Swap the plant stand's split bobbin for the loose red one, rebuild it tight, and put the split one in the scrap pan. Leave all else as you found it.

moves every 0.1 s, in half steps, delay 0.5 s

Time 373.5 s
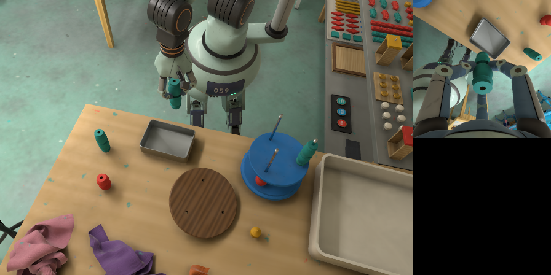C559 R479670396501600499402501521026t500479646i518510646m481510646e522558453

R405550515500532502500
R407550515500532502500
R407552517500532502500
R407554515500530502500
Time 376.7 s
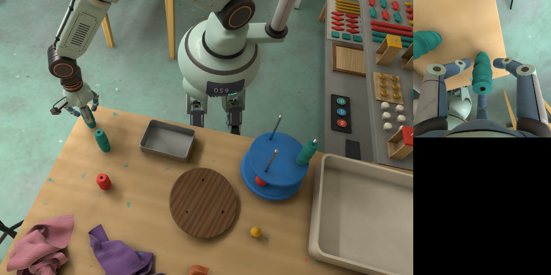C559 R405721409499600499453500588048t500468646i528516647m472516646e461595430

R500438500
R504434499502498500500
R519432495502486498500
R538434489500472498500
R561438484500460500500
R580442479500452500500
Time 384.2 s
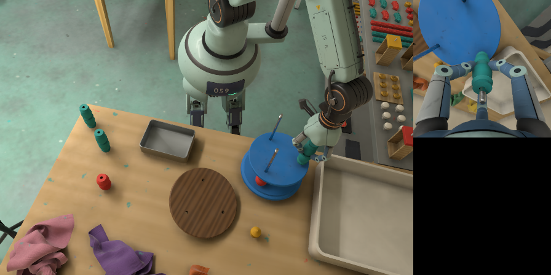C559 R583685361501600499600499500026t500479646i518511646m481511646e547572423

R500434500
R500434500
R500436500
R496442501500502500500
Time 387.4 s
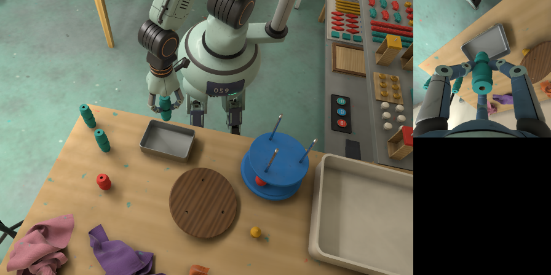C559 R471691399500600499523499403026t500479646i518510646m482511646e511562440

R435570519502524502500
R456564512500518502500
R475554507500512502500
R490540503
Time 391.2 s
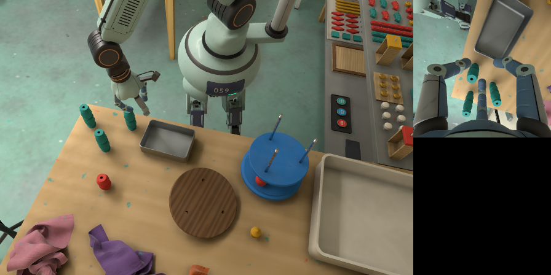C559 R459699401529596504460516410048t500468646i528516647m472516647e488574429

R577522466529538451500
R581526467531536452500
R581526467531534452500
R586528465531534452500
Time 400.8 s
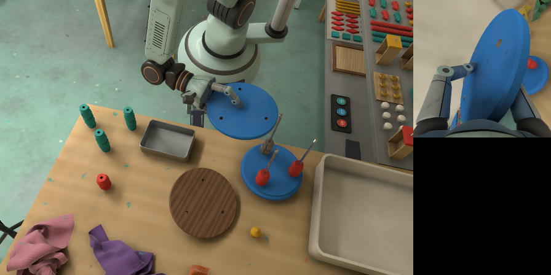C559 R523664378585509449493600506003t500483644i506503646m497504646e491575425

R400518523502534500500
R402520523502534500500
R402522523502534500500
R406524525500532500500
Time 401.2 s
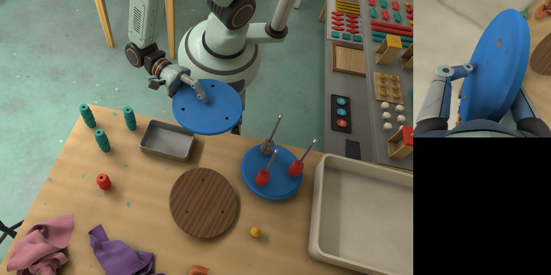C559 R500666382570509429496600509003t500483644i506503646m497504646e479577433

R405526527500530500500
R405532529502530500500
R409534530502528500500
R413538530500528500500
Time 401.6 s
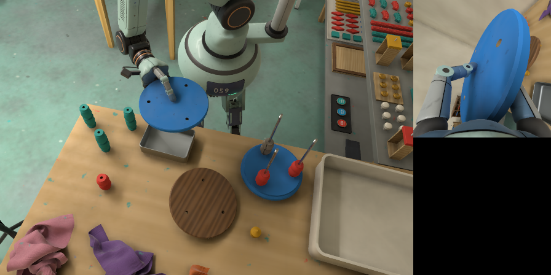C559 R478670387550510414499599511003t500483644i506503646m497504646e469580441

R413544530500526500500
R417550531502524500500
R421558532502524500500
R429568529502520500500
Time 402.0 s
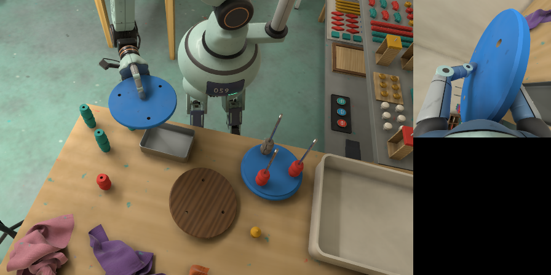C559 R457676392529511405501599511003t500483644i506503646m497504646e460586448

R440574524502518500500
R455578518500514500500
R472576512500510500500
R487558506
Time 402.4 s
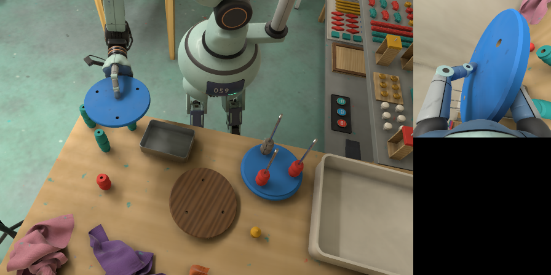C559 R437686399511511401503599511003t500483644i506503646m497504646e449597455

R498540502
R500528500
R500522500
R500514500
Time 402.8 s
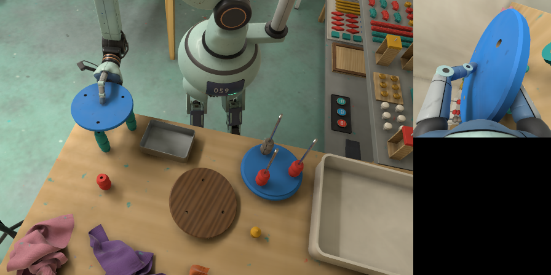C559 R425702404500511401505599511003t500483644i506503646m497504646e440612458

hold
hold
Rt500523485i466481466m535478461
Rt500490498i501501501m504496496
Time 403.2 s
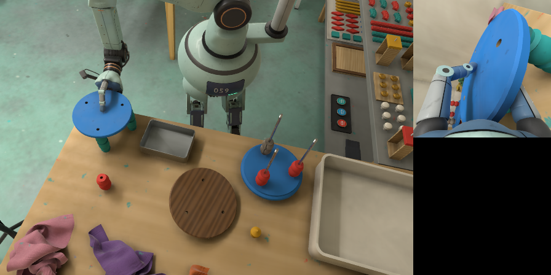C559 R424711405498511401505599511003t500483644i506503646m497504646e437619458

Rt500478498m496501500
Rt500479497
Rt500484500
Rt500500503
Rt500508503m500498499
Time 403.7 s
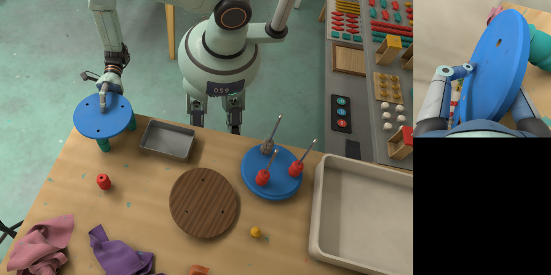C559 R424712405498511401505599511004t500481645i506503646m497503646e437620458

Rt500509502i499499499m501497499
Ri499498499m501496499
Rt500503500i499497499m502495499
Rm503495499
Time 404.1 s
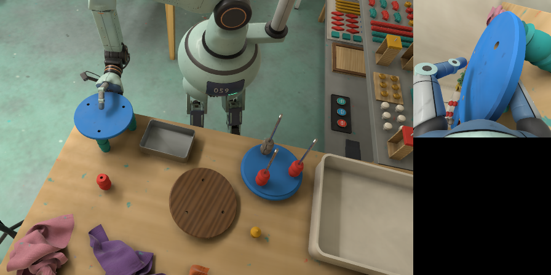C559 R424712404498511401505599511023t500458643i507505647m493505647e437620458

Ri499497499
R500500500i499499499m502498499
R500506500494502503500i499500500m500500499
R502510502487502504500t500498500i500501500m498501500
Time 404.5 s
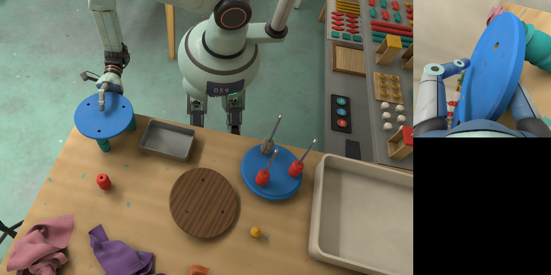C559 R424712404498511401505599511017t500468645i507504647m492504647e437620458

R501506520t500496500i503502500m496502500
R500502542498500502500t500485501i522514500m478514500
R502500557t500488501i523514500m477514500
R503498563t500495501i518511500
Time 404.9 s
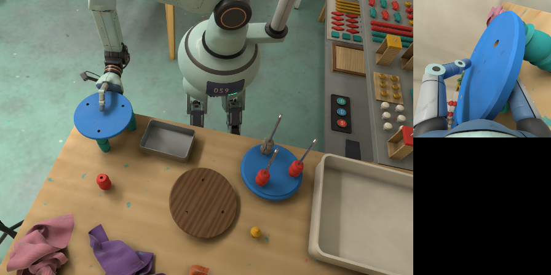C559 R424712404498511401505599511015t500469645i508503647m494503647e437621458

R501498565t500504501
R501500565t500507500
R503500565t500507500i501501500m499501500
R504496561t500504500
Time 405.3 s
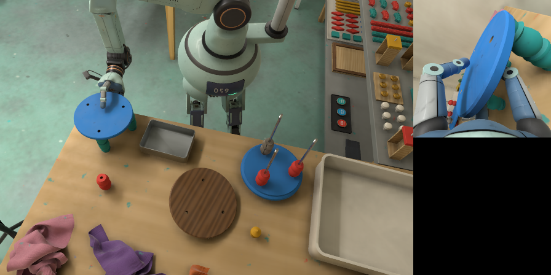C559 R424714409497506400503600506028t500463646i513506647m487506647e435624462

R509480550501494508500
R518460531503484519500
R540448503508474531500
R561442480508466542500
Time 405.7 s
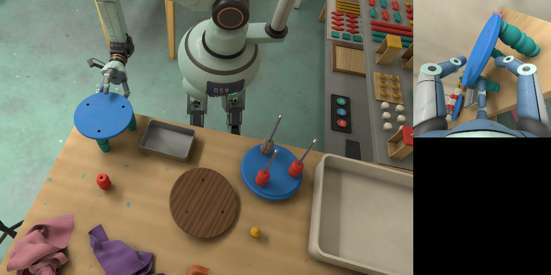C559 R425713423497506400503600506057t500461647i531517647m469517647e435624475

R571448467506460547500
R572458463503456549500
R570466459501454551500
R566472459497454550500
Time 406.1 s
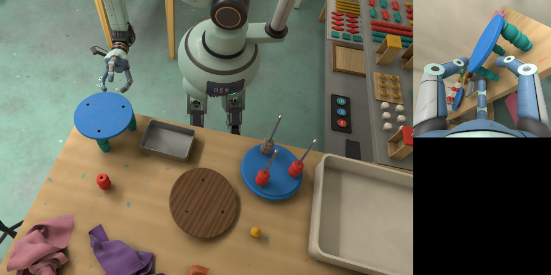C559 R427709434502507400495600507055t500464647i531517647m469517647e437619485

R564474458493454550500
R558478462490454545500
R558480464488454545500
R556482463486454544500
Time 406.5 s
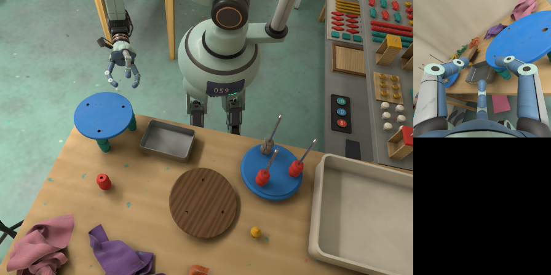C559 R444697428528518406456590504055t500464647i531517647m469517647e445601473

R556484463484454542500
R556486463482452540500
R554486463479452537500
R551488465477452537500
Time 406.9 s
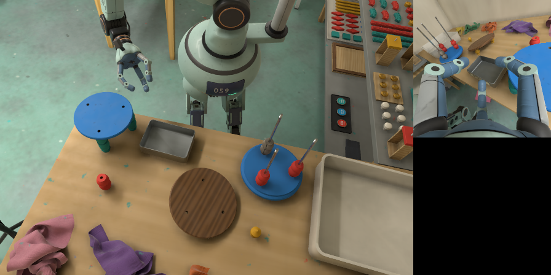C559 R459692419551528419429567478055t500464647i531517647m469517647e453591460

R553488465475450537500
R553488465473450535500
R553492465471450532500
R553492465472450530500
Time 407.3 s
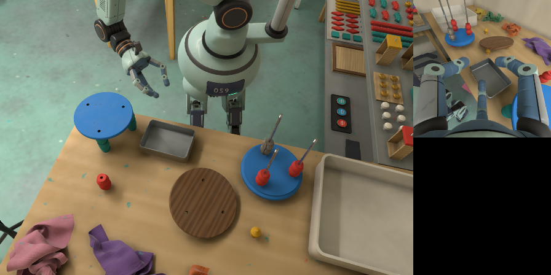C559 R471689412567538436426538445055t500464647i531517647m469517647e462584448

R553492467470450528500
R555492467468450526500
R555494467468450524500
R555496465466448524500
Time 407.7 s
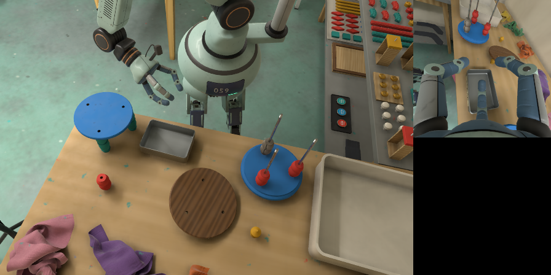C559 R483687404576547455447505416055t500464647i531517647m469517647e474579438

R555498465467448522500
R557498467467450520500
R557500467465448517500
R559502468466448515500
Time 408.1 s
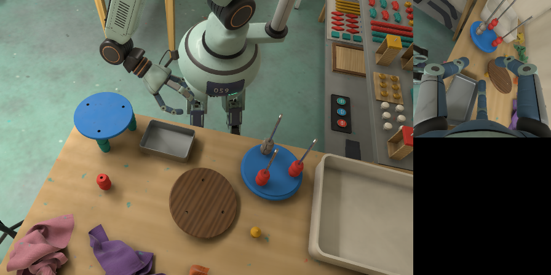C559 R495686398579555473484477404055t500464647i531517647m469517647e485575431

R561504466464446513500
R563504466464448511500
R567508467464446511500
R569514469464446511500
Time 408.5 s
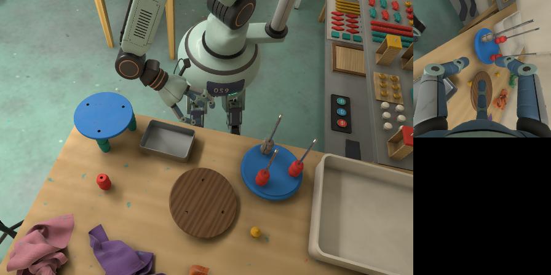C559 R506685391577562488522456413055t500464647i531517647m469517647e494573427

R573520472464446509500
R574526474467448508500
R573538482467450506500
R568546489469454504500
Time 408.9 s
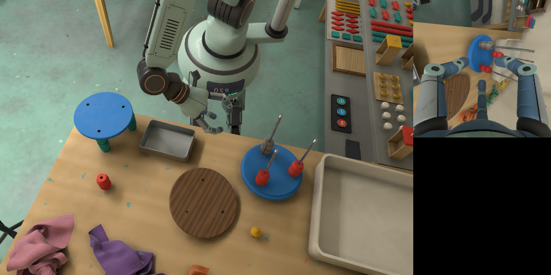C559 R522687383571570503561440449055t500465647i531517647m469517647e506572422

R549540497481472503500
R530532502492488501500
R512518504
R504506503498500500500
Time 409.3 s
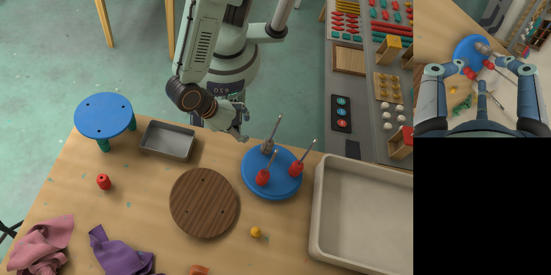C559 R538692378563577512577437495055t500465647i531517647m469517647e515574417

hold
hold
R509512505
R519526509
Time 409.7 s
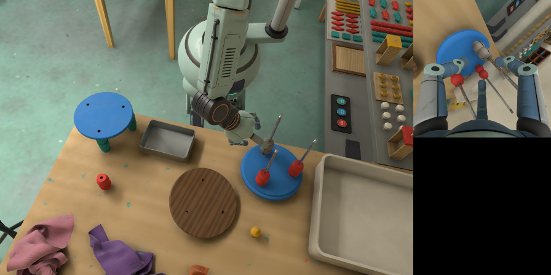C559 R547700377559579514577439517055t500465647i531517647m469517647e519576413

R527536510
R531540508
R533542509
R533542509
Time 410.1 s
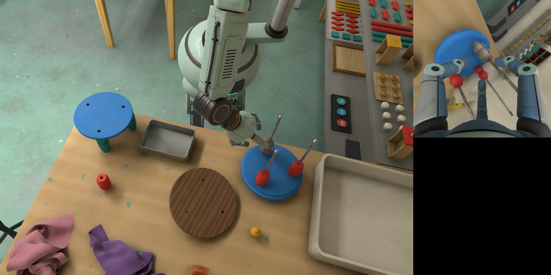C559 R547701377560579513577439518055t500465647i531517647m469517647e519577412

R527536508
R520526505500500500500
R512514502
R504504501
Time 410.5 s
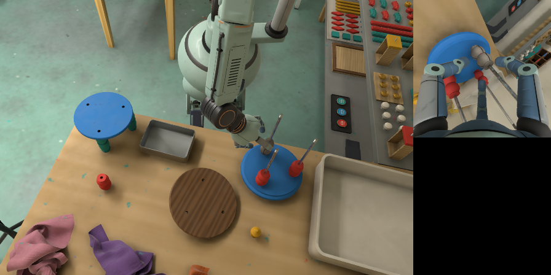C559 R554709379560579514577439518055t500465647i531517647m469517647e522581407

hold
hold
Rt500506500i494497500m505497500
Rt500512500i489494500m511494500
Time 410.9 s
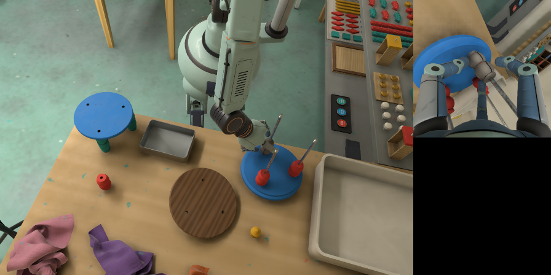C559 R559716381560579514577439518055t500465647i531517647m469517647e524585403

Rt500512500i489494500m511494500
Rt500503499i498499499m502499499
Rt500504498i494497497m506497497
Rt500506498i491495496m509495496
Rt500506498
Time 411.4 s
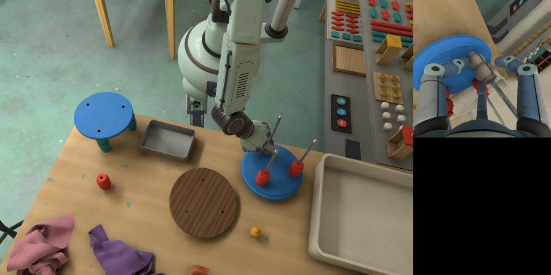C559 R559716381560579514577439518049t500468647i528516647m472516647e524585403

hold
Ri492497497
hold
hold
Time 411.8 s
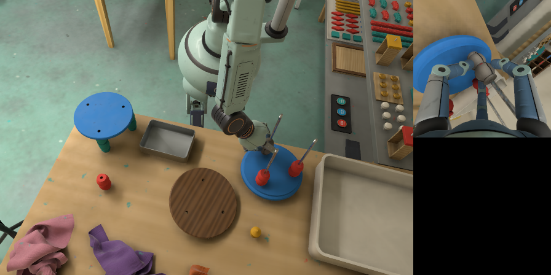C559 R559716381560579514577439518035t500476646i522512646m477513646e524585403

R500478500
R500454500
R500436500
R500428500
R500428500499498504500
R502434500498498512500i491498497m509497497
R506442501497500524500t500502499m509498497
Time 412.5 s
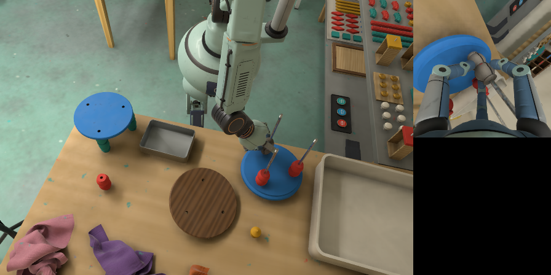C559 R559713381559579514577439518033t500477646i522512646m478512646e524582406

R508452503494500531500
R508458503491500535500m510498497
R508460501491500537500t500501500i490499497m510499497
R508462501493500537500m510500497
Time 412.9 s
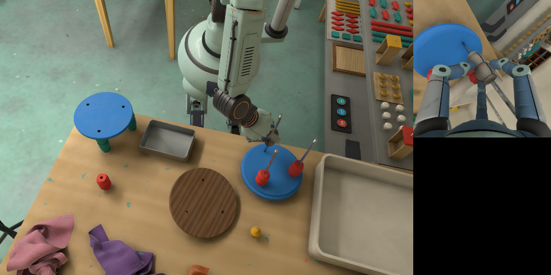C559 R559698381557581513579441519032t500478645i522512646m478511646e526571419

R508462501493500537500i491500497
R508460501491500535500t500502499i492498497m508498497
R508456501491500533500
R504446501494500525500
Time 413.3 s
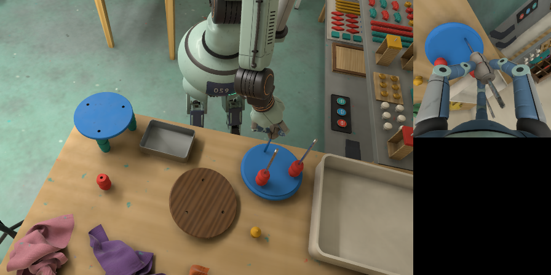C559 R560688381540591509589459521031t500479645i522510646m478510646e529565431

R502436498496500516500i494498498
R500432500m506497498
R500432500
R500440500i495497498
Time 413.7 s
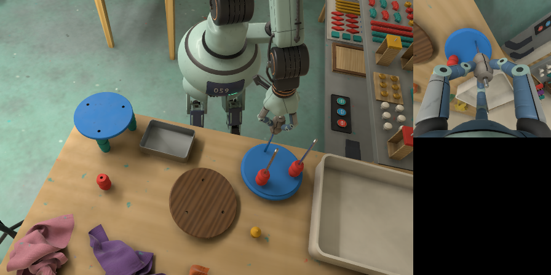C559 R561680381513599503597486522030t500479645i521510646m478510646e532561442

R500456500
R500478498
hold
R500500500t500503499m506496498
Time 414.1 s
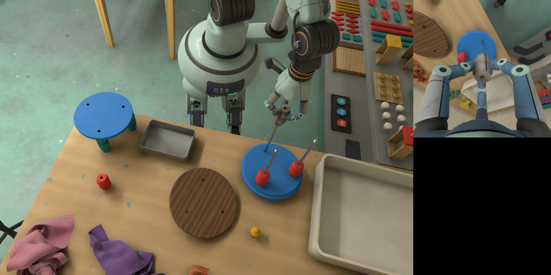C559 R561665381501600499598500522029t500479645i520510645m479511646e530558451

hold
R500498500m505496498
R494484499500504500500
R482472498500510500500
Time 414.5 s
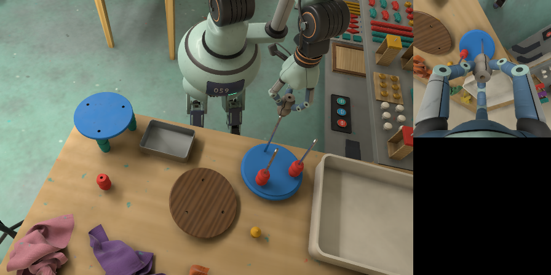C559 R561657381501600499597500522029t500478645i520510645m479511646e529558454

R454474494500520500500
R427486490502528500500
R409500487502534502500
R399512486500540502500
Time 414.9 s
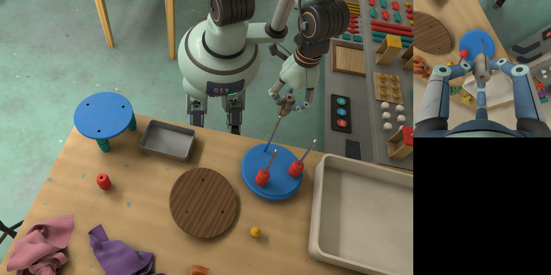C559 R561656381501600499598500522029t500478645i520510645m478510646e529557454

R399520488500544502500i496497499
R401524488500548502500
R401528486500550502500
R399530486500554502500
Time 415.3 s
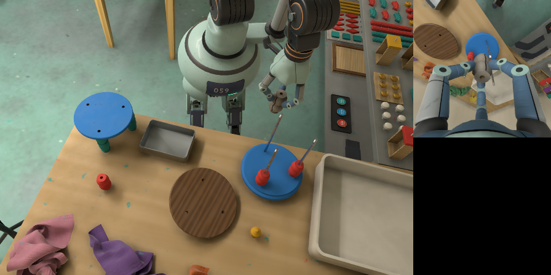C559 R549652379501600500600499505029t500478645i520510645m478510646e527557457

R401532486500554502500
R401534486500556502500
R403536487500558502500
R401538486500560502500
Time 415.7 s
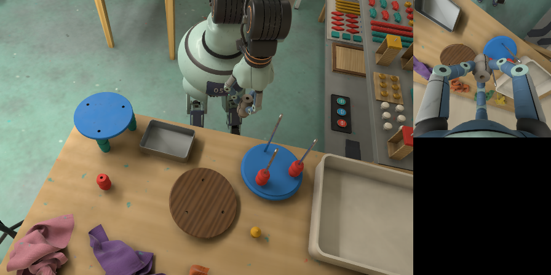C559 R527656377501600500596499471029t500478645i520509646m478510646e527557455

R403538487500560502500
R405540487502560502500
R405540487500560502500
R405542487500562502500
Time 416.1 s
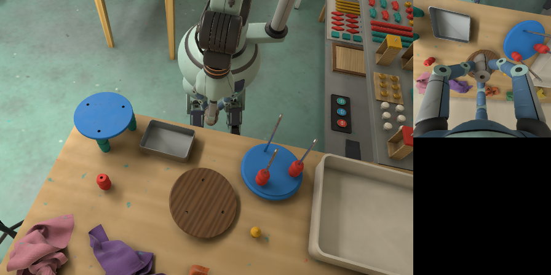C559 R505663374501600500576499435029t500478645i520509646m478510646e523559446

R405544487500564502500
R405544487500562502500
R407544487500560502500t500505499i497498499m505496498
R409544487500558502500
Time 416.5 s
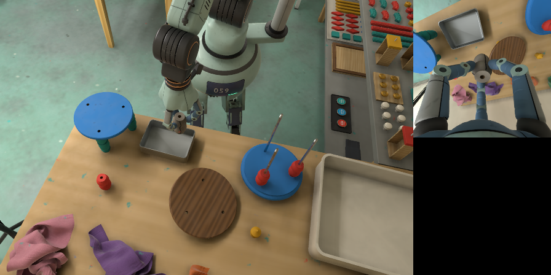C559 R484672371501600500539500408029t500478645i520509646m478510646e515563436

R409546489500558502500
R409548489500558502500
R409550487500556502500
R411550488500554502500
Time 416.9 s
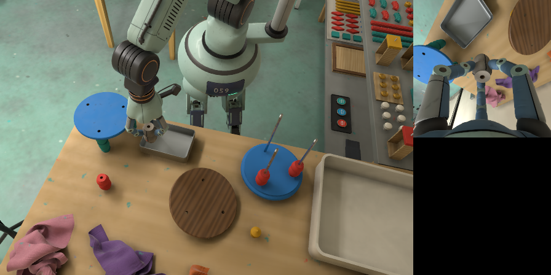C559 R462681368500600500492500400029t500478645i520509646m478510646e502571425

R413552488500550502500
R413554488500548502500
R415558488500546502500
R419560489500544502500
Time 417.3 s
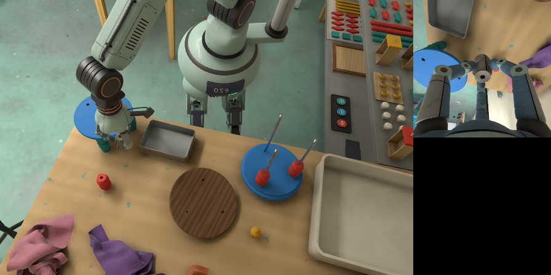C559 R442691366500600500450500413029t500479645i521509646m478510646e489582418

R427564490498540502500
R435568491498536502500
R454562494500526502500
R478548495500516502500
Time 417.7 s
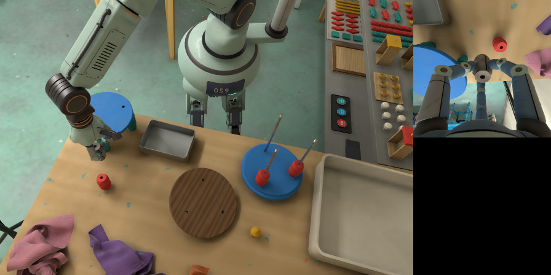C559 R423703363500600501421500438029t500479645i521509646m478510646e475596412

R492536497
R498526500
R502516500
hold
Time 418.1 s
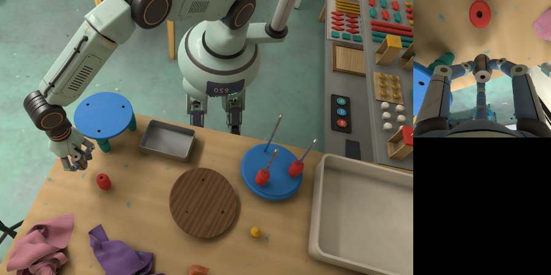C559 R407717361500600500407500464029t500479645i521509646m478510646e464613409

hold
hold
Rt500502499i498500499m503498499
Rt500499500i500500501m501500500
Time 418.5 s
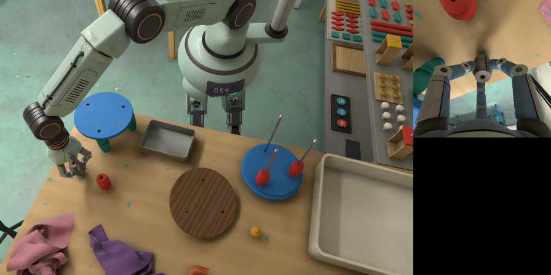C559 R405725361500600500405500468029t500479645i521509646m478510646e463617408

Rt500498500i502501500m498501500
Rt500496500i504502500m496502500
Rt500491500i508505500m493505500
Ri506506500m494505500
Rt500494501m497504500
Rt500497501
hold
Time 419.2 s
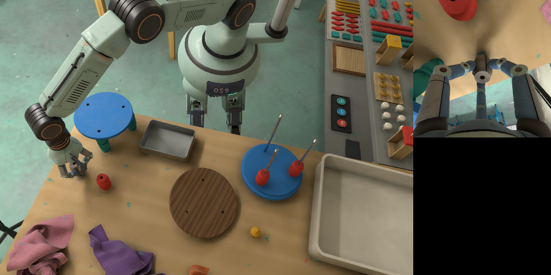C559 R406725361499600500405499468032t500477646i522509646m477511646e463617408

hold
R498498500i501501500
hold
R500500500
